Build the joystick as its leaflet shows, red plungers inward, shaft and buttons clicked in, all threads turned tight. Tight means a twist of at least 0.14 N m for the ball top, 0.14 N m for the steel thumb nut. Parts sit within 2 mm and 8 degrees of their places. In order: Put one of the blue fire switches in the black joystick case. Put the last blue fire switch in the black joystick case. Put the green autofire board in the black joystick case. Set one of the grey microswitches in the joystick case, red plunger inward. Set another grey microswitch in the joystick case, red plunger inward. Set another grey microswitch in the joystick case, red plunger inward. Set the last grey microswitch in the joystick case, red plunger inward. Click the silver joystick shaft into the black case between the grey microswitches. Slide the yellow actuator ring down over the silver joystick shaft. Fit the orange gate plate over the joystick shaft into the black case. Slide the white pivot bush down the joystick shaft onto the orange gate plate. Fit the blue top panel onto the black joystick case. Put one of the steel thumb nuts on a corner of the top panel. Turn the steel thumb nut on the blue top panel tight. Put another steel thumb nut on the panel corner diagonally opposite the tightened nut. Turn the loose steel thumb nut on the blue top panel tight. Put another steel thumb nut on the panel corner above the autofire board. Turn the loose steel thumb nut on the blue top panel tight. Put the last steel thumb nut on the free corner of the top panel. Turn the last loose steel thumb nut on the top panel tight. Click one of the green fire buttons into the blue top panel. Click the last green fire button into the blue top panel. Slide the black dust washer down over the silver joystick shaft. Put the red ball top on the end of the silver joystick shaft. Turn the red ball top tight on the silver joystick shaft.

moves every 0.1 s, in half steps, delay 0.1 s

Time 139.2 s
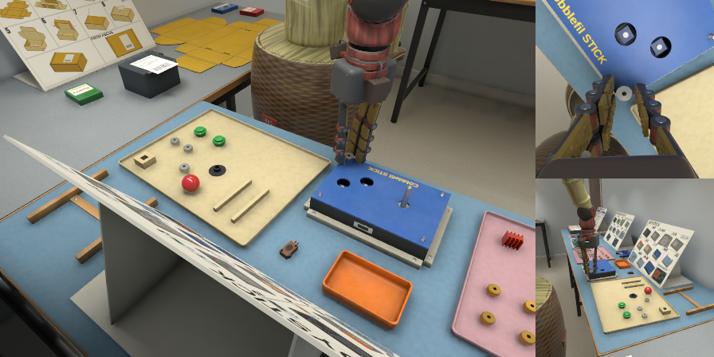C542 R536599381500600500415500448025e531443440

R500496502500374500500
R501496502500374500500
R501498502500374500500
R501496502498372500500
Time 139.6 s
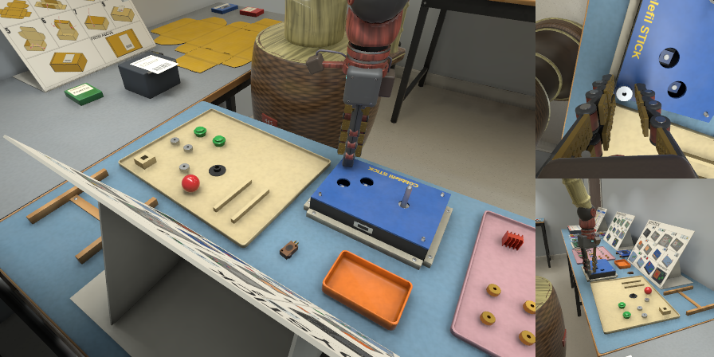C542 R536599380500600501487501401025e531443440

R501496502498372500500
R499496504500374500500
R499498504500374500500
R499498504500374500500
